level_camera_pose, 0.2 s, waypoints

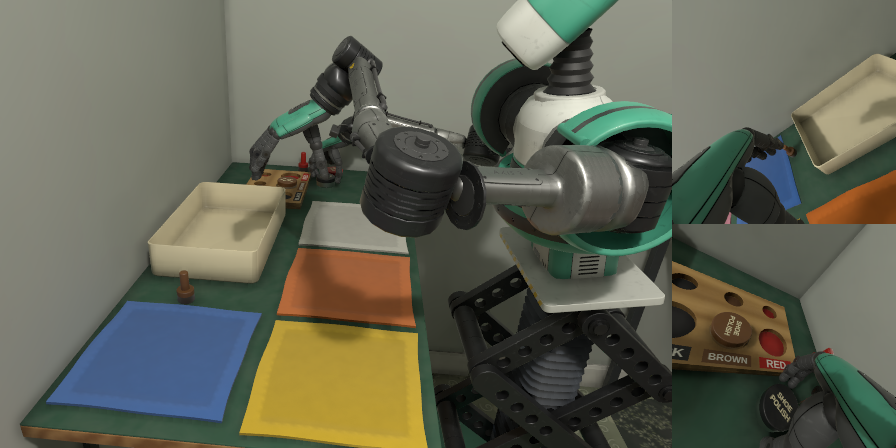R -6 527 1407, 1 100 0, -81 0 59, 68, tips 15 5 124, 24 89 125, 6 88 125, -10 41 66, -21 39 59. L -65 313 851, 0 100 0, 100 0 -2, 96, tips 15 12 123, 21 -106 124, 4 -106 125, -13 -107 122, -28 -104 102. Base. Camera 557, 2 44 90, 100 -4 0
R499632602501600500419500559068t500500500i500500500m500500500r500500500l500500500 L484578463500600500600500498096t500500500i500500500m500500500r500500500l500500500 B500500500

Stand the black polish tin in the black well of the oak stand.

R499632602501600500419500559054t500509500i500491500m500491500r500500499l499500500
